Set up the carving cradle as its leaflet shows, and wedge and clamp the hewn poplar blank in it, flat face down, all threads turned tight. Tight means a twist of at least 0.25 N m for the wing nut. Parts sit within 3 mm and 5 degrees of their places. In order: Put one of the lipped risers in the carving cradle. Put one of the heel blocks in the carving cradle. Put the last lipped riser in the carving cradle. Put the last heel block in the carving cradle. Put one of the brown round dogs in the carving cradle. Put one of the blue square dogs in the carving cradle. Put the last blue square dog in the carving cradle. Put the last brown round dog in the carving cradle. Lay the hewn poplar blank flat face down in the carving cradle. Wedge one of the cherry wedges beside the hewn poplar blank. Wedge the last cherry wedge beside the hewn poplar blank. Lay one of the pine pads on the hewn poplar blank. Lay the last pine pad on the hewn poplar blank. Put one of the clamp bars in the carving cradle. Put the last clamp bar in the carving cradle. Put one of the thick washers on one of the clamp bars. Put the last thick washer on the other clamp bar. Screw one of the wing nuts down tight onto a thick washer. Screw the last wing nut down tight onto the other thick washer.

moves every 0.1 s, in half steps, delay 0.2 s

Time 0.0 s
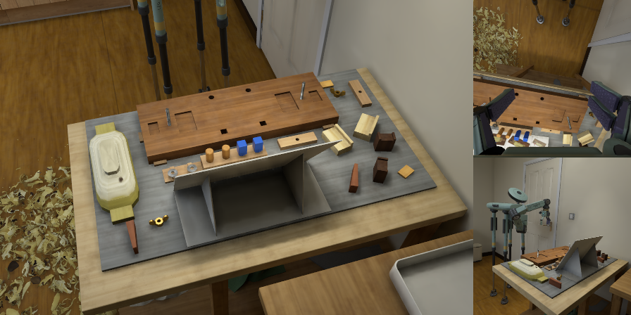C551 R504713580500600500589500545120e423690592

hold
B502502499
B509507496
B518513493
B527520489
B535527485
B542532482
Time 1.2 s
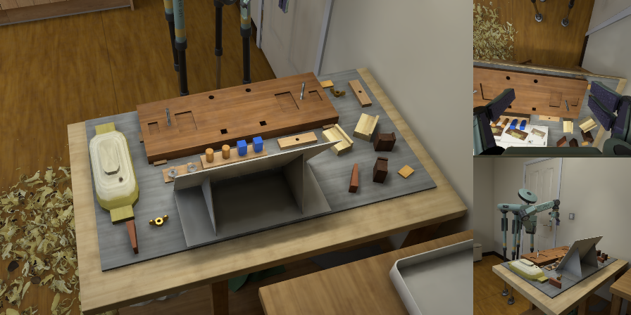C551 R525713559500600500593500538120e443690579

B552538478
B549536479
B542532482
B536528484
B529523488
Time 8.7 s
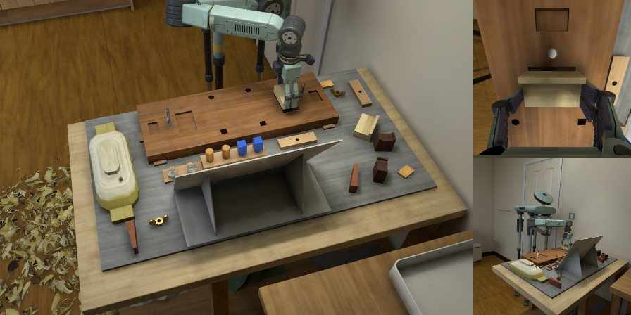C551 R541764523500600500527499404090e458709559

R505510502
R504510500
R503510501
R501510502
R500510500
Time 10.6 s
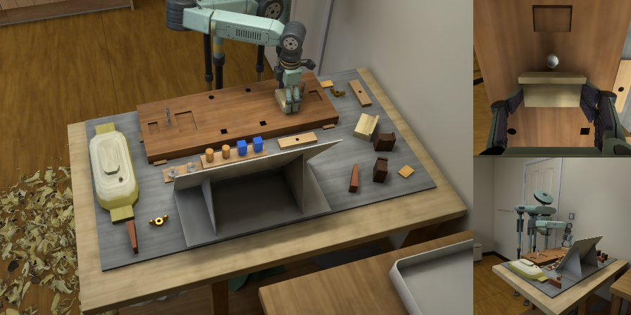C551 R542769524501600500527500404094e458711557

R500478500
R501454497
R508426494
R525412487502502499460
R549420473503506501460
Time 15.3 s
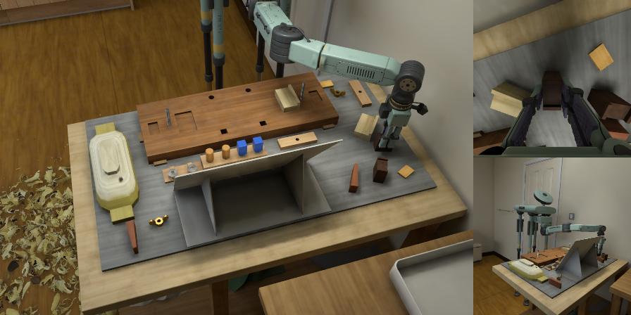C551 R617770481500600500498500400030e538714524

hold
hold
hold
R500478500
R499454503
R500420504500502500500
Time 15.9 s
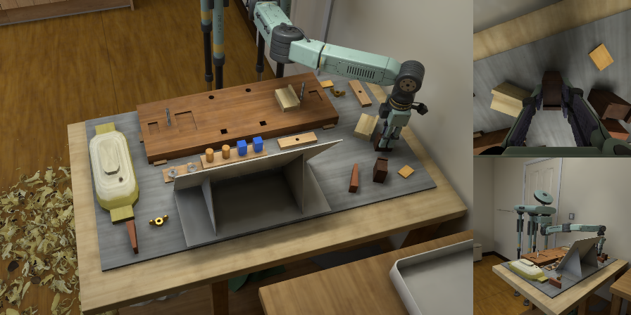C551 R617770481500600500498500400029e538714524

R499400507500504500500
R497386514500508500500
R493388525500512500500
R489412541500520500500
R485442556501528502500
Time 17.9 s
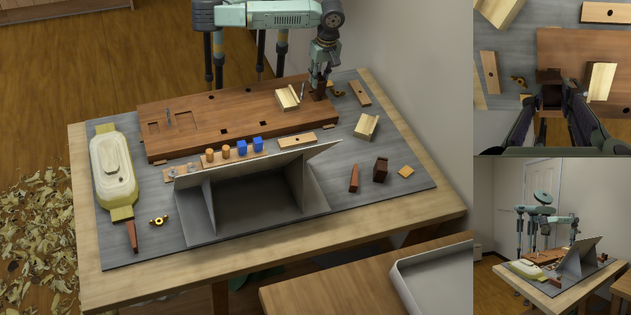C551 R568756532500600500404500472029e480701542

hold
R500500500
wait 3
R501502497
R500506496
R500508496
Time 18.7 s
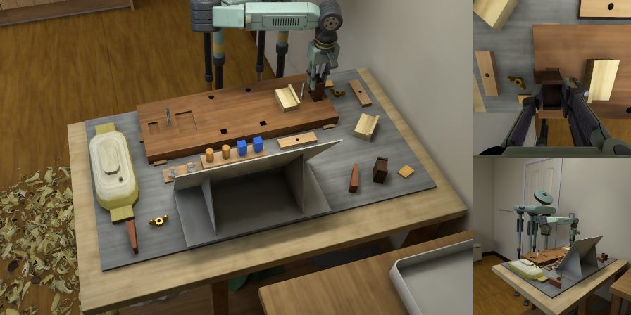C551 R568757532500600500404500473029e478702542

R500508496
R502508495
R501510497
R500510500
R500510500
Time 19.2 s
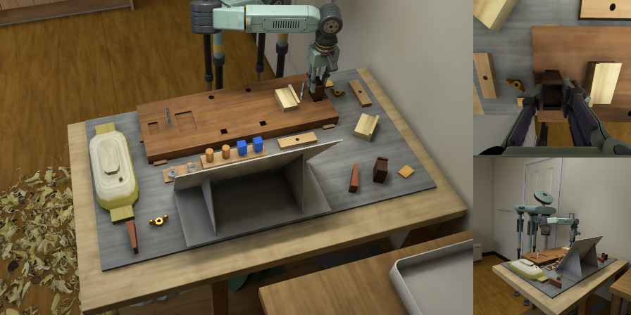C551 R568759531500600500404500473029e478703542

R500510500
R500510500
R500508500
hold
hold
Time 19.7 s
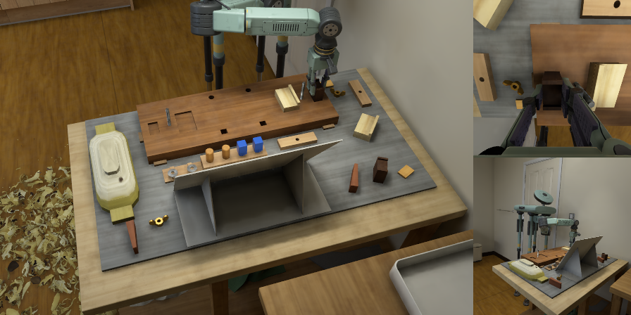C551 R568762531500600500404500473029e478704541

R500500500
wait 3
R500500500500500500510
R500500500500500500509
hold
hold
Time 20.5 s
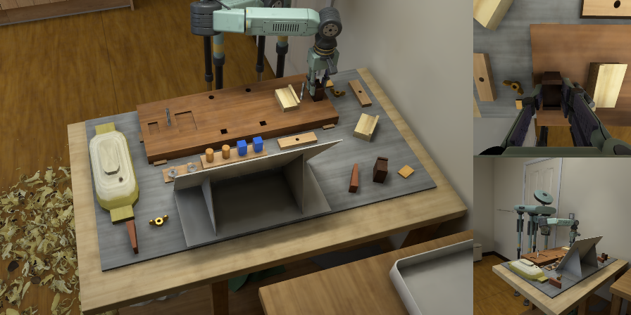C551 R568762531500600500404500473033e478704541

R500494500
R500478500
R502460499
R508444494500496500500
R523446482500486500540
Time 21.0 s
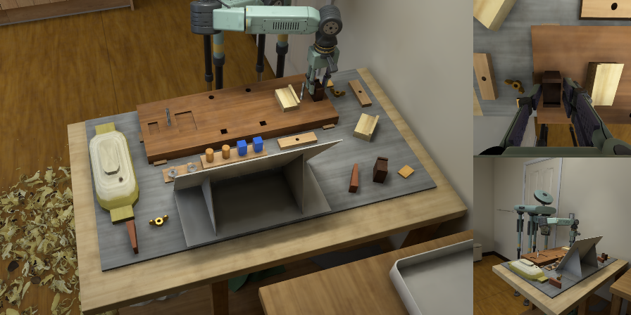C551 R568759531500600500404500473039e478703542

R545464463500472500540
R567490448500458500540
R582514437500450500540
R586526431500446500540
R590530430498446501540
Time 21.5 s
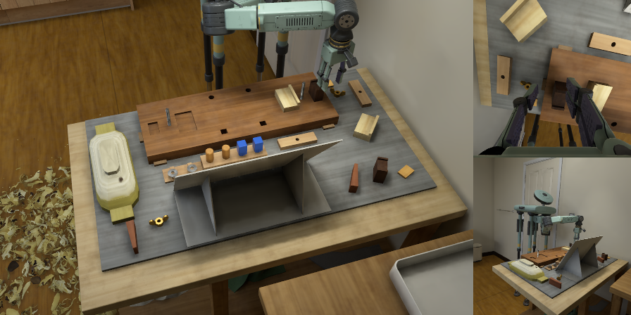C551 R579750522500600501413501451055e488701537

R588534430497446499540
R583538434497448499534
R572542444497456499500
R553546460497468499500
R533542475497480499500
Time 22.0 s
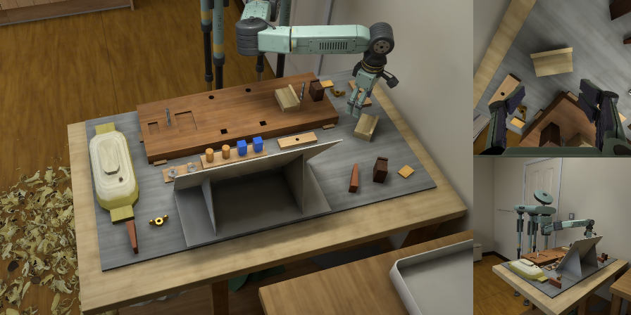C551 R601758505499600501444501417098e512709526

R514528487
R503512497
R499504498499500498500
R499502498
R500502500
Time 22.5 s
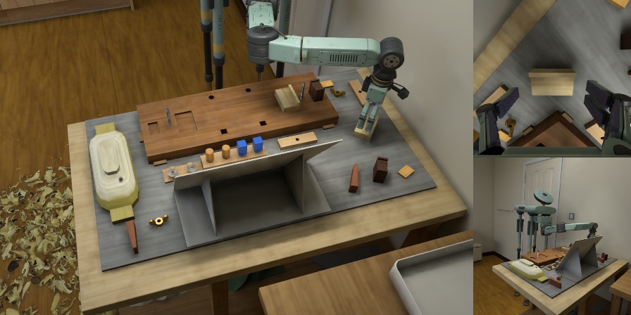C551 R607766501499600500455500411110e520714523

hold
hold
hold
R500512500
R500526500
R500538500
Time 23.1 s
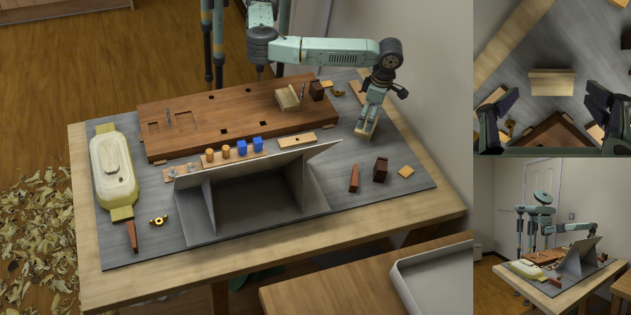C551 R607766501500600500455500411110e520715523

R500540500
R500536500
R500532500
R500518500
hold
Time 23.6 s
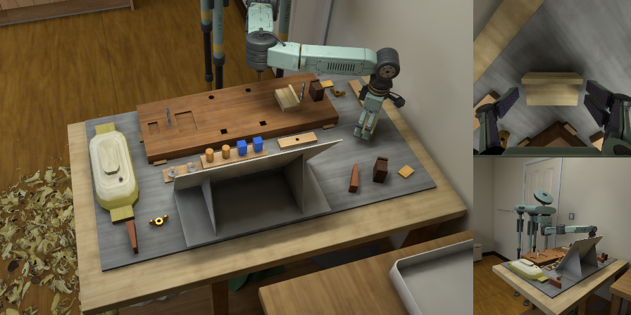C551 R607775500500600500455500411110e519719523

hold
R500500500499500498472
hold
hold
hold
hold
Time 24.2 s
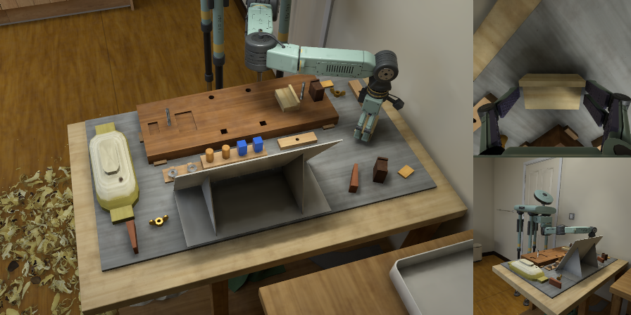C551 R607777501501600500455500411106e519720522

hold
hold
hold
R500500500500500500490
hold
hold
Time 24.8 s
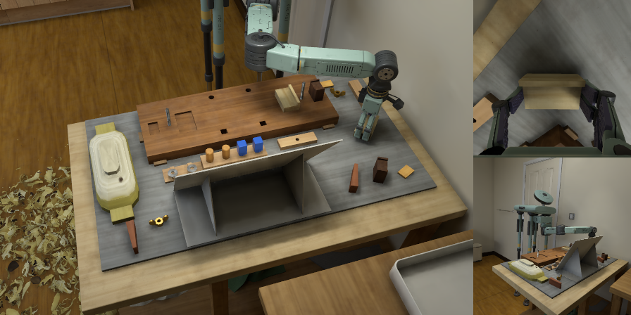C551 R607777501501600500455500411090e519720522

hold
hold
R498480501500502500500
R494458500500504500500
R476432499500512500500
R454422500501522502500
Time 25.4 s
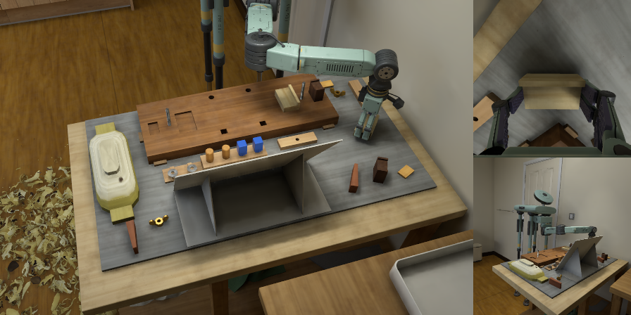C551 R607774501501600500454500411090e519719523

R426432499501534502500e438468518
R402454500500546500500
R386476498500554500500
R381488500501556502500
R379496501503558501500
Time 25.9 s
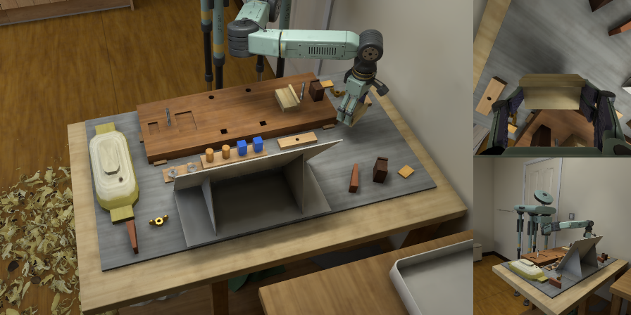C551 R589759500501600499431500428090e506711527

R381498500503556501500
R381500500503556501500
R376500500501558502500
R381500500501556502500
R380500499501558502500
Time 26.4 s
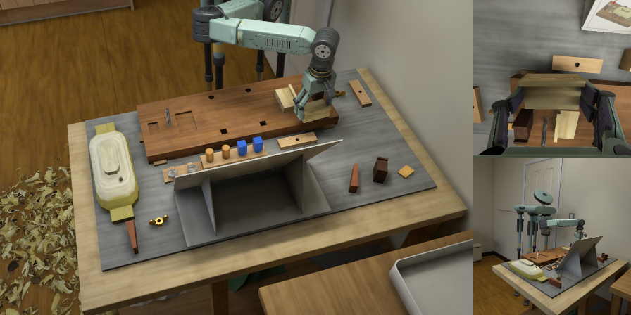C551 R558758501501600500404500471090e480708539

R378500499500558500500e427502570
R381498500500556500500
R381498500501556502500
R378498499501558502500
R381500500500556500500
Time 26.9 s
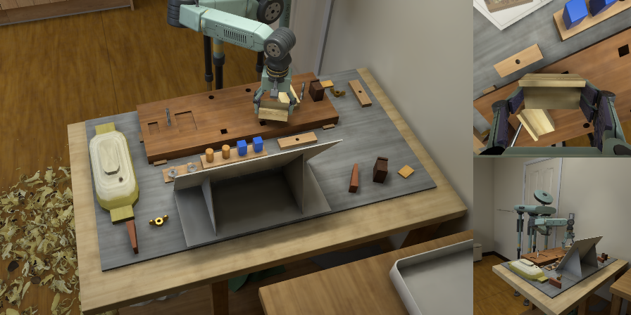C551 R527758501500600499402500522090e460707557

R383500500500556500500
R383498500501556502500
R378498499501556502500
R379500501501556502500
R381502500500556500500
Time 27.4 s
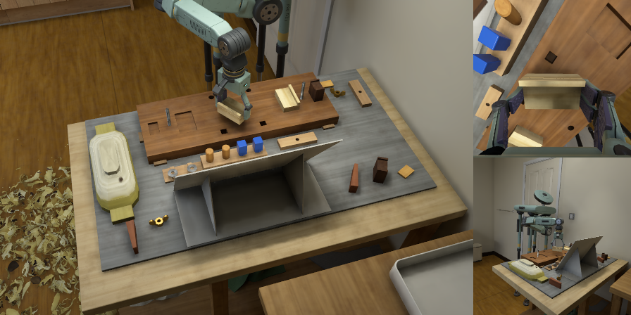C551 R499758501500600500423500563090e448706575

R389504499500554500500
R398510500501548502500
R420522501501538502500
R444528500499528503500e489518515
R472524501498514501500
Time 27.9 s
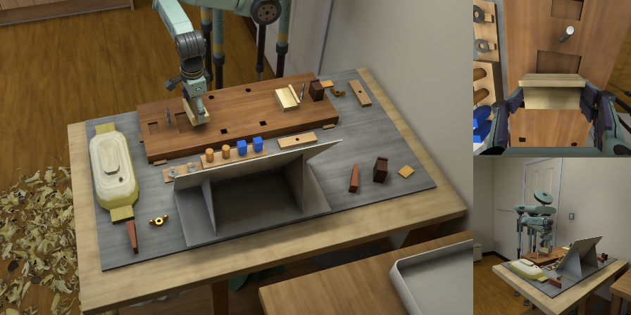C551 R469759501501600500461500592090e444706587

R491512499
R500504500
hold
hold
hold
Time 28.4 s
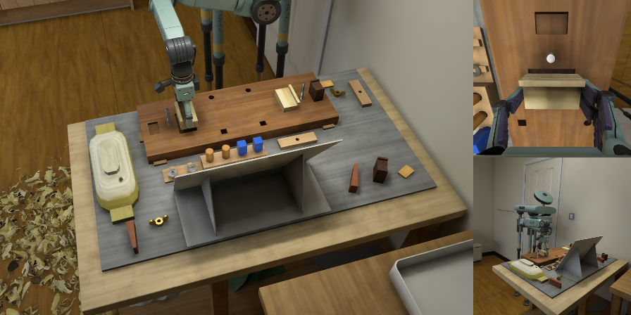C551 R462764501500600500473500596090e442709589

hold
R500502500
R497506499
R497508497501500502500
R495508498
R497508497
R497508499
R497508499
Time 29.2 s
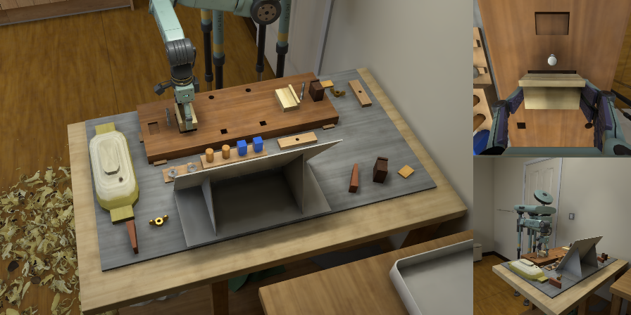C551 R461765501499600500473500596090e442710589

R498508501
R500508500
R500510500
R500510500
R500510500
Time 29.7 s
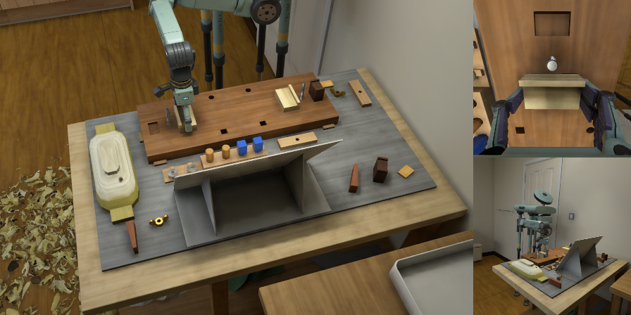C551 R460768500499600500473500596090e442711589

R500506500
hold
hold
R500500500500500500500
hold
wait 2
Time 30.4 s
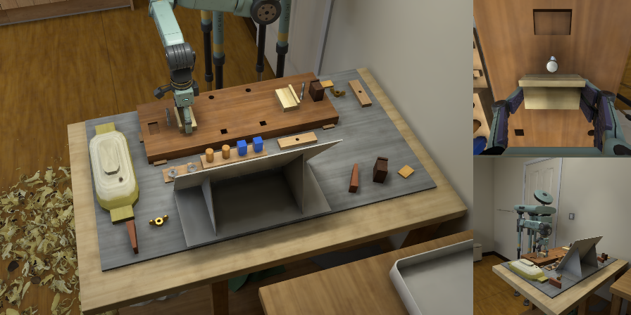C551 R460769500499600499473500596090e442712589

R500500500500500500510
R500500500500500500508
hold
hold
R500494500
R500478500
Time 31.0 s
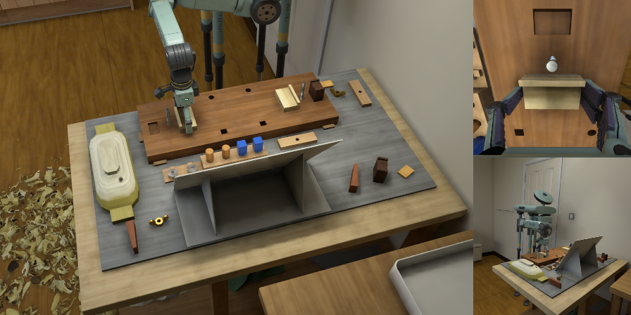C551 R461769501499600499473500596098e442712589

R504464498501500502500
R513456499
R533458495502502499474
R563468491501506497500
R594478486501508497500
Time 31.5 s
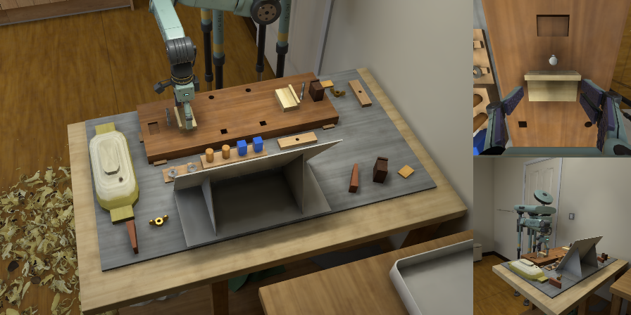C551 R462762500499600500473500596098e443708589

R612486483501510497500
R619492482501510497500
R623494483500512496500e527496441
R620496482500512496500e524518433
R620496480500510496500e529516431
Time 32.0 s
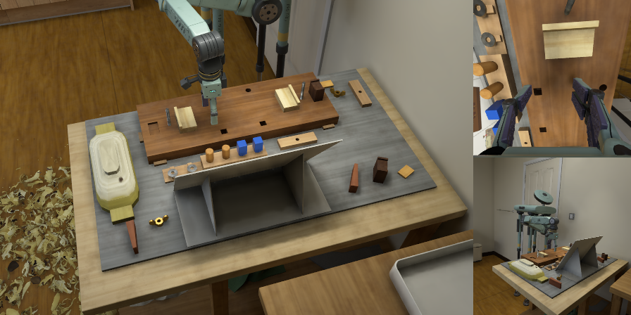C551 R485757497501600501480499598072e449702579

R621496479501510497500e542500430
R619496478501512497500
R617496474500512496500
R618496470498510496500
R619496467498510496500
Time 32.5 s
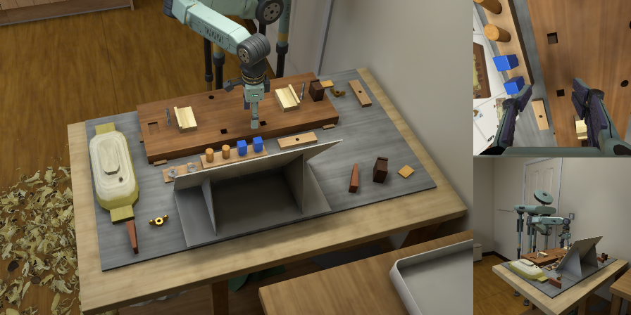C551 R516756492503600501491499600072e458703561

R617496464498512496500
R615496460498512496500
R612496457498510496500
R613496454498510496500
R613496448498512496500
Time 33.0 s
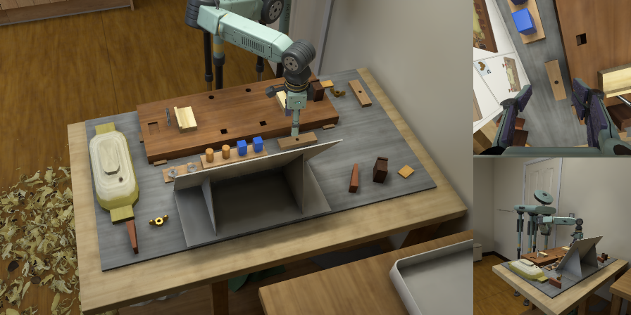C551 R547755483506600501501499600072e477701544

R612496446498512496500
R607496446498510496500
R605496445498510496500
R607498444496512495500
R608500443496512495500
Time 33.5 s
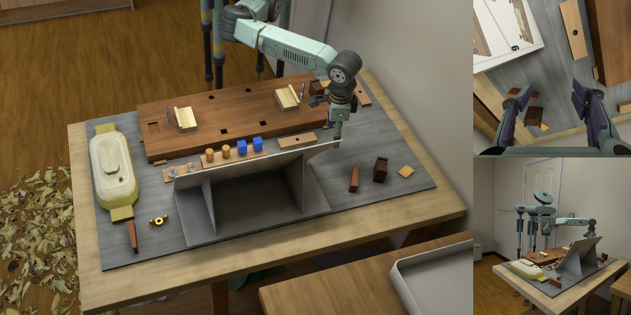C551 R576753470508600500511499599072e505702530

R603506446497510497500
R588512452497508497500
R567526463497506499500
R543528473497506499500
R518522486
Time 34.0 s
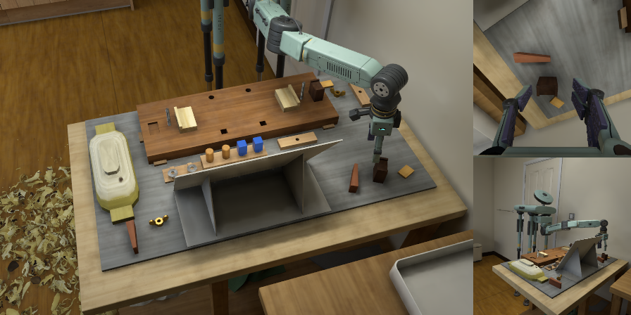C551 R602754457511599499520499598072e539709526

R503512492
hold
hold
hold
hold
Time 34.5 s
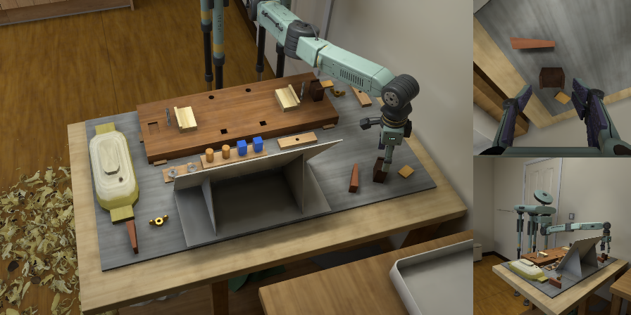C551 R608759453512599498522499598072e549713527

hold
R496514502
R494528502
R496538502
R500540500
R500538500
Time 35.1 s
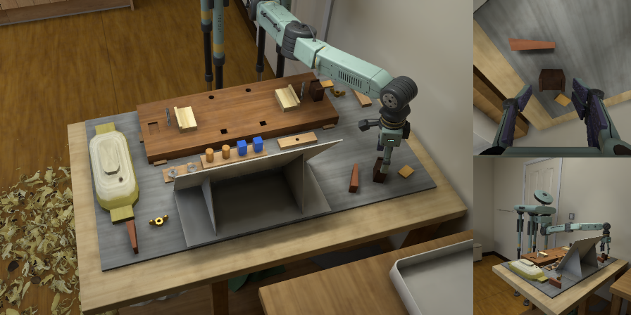C551 R607761453512599498522500597072e546714526

R500532500
R500518500
hold
hold
R500498500500500500473
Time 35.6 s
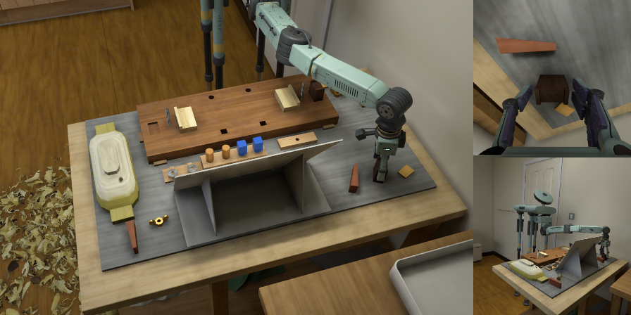C551 R607770453512599498522500598072e543717524

hold
hold
hold
hold
hold
hold
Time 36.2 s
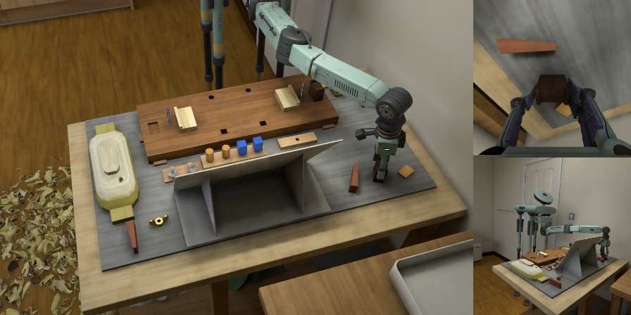C551 R607769453512599498522500598052e543717524

R500500500500500500491
hold
hold
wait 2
R496480502
R489460505500498500500
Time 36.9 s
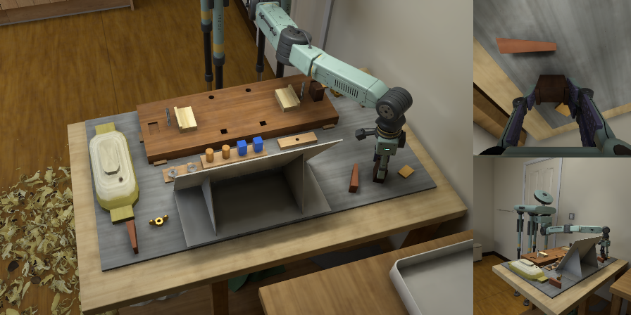C551 R607769453512599498522500598051e543717524

R463440516500496500500
R434438530500494500500
R406448540500492500500
R391464546502490499500
R388478548502490499500e365478520
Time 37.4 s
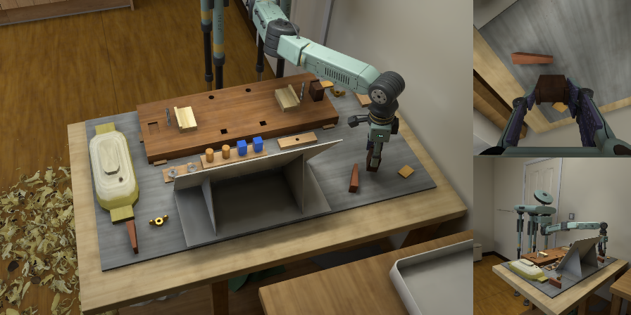C551 R598758457512599497519501598051e534710525

R384484549503490501500
R387488550503490501500
R385488551503490501500
R382488550502490499500
R382488550502490499500
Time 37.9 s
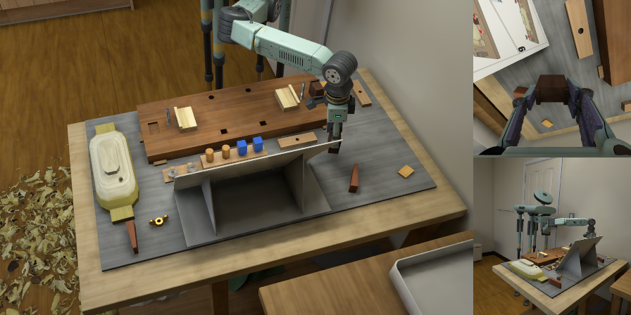C551 R572753468512599497511501599051e499703531

R386488548503490501500
R384488549503490501500
R382488545503490501500
R383490541503490501500
R381490533503490501500e432514566
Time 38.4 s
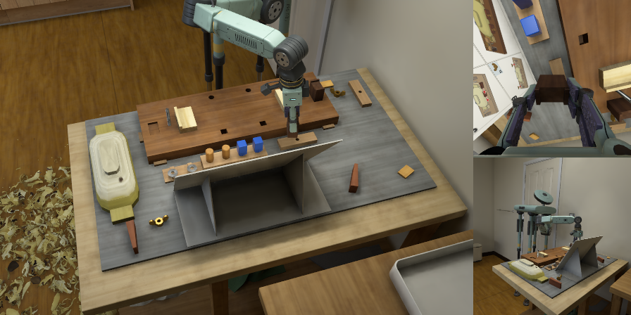C551 R542750481512599499503501600051e473701547

R379490527502492499500
R374490521502494499500
R374492516501494502500
R373492508
R374494501501496502500
